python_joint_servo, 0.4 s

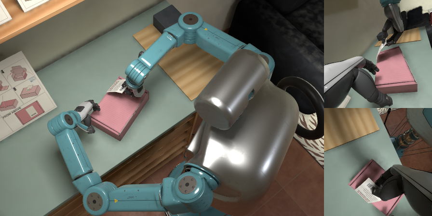R joints 89 18 -85 101 71 -92 -96, 500 -50 991, 76 -2 -65, -65 2 -76, 0, tips 15 42 123, 21 52 124, 4 51 125. L joints 67 31 -53 76 91 -77 -27, 533 126 962, -24 -11 -97, -42 91 0, 79, tips 15 0 125, 21 -94 126, 4 -94 125. Torso joints 319. Base. Camera 66 464 2191, 19 -38 -90, -87 -50 3
right.servo_j([1.557, 0.307, -1.490, 1.759, 1.235, -1.613, -1.680])
right.gripper.move(0.000)
right.move_thumb(0.015, 0.042, 0.123)
right.move_index(0.021, 0.052, 0.124)
right.move_middle(0.004, 0.051, 0.125)
left.servo_j([1.174, 0.545, -0.921, 1.327, 1.583, -1.345, -0.476])
left.gripper.move(0.079)
left.move_thumb(0.015, 0.000, 0.125)
left.move_index(0.021, -0.094, 0.126)
left.move_middle(0.004, -0.094, 0.125)
torso.move(0.319)
base.move(0.000, 0.000, 0.000)

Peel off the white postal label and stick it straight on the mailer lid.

right.servo_j([1.563, 0.236, -1.511, 1.703, 1.228, -1.587, -1.682])
right.move_thumb(0.015, 0.057, 0.117)
right.move_index(0.020, 0.043, 0.120)
right.move_middle(0.004, 0.045, 0.122)
left.servo_j([1.173, 0.544, -0.921, 1.324, 1.583, -1.344, -0.479])
left.gripper.move(0.080)
left.move_thumb(0.015, 0.001, 0.124)
left.move_index(0.021, -0.094, 0.125)
torso.move(0.320)
